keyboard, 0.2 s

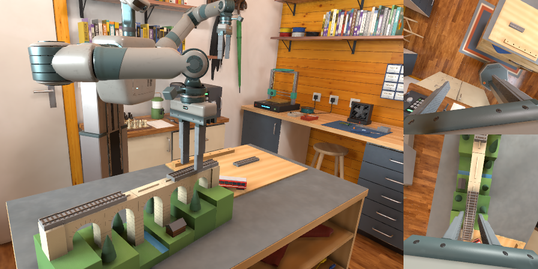R -16 292 703, 1 100 0, -70 1 71, 43. L 123 35 1611, 0 100 0, -35 0 -94, 128. Base. Camera 470, 1 29 96, 100 -4 0

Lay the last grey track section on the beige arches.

R> d18 r6 w34 e1
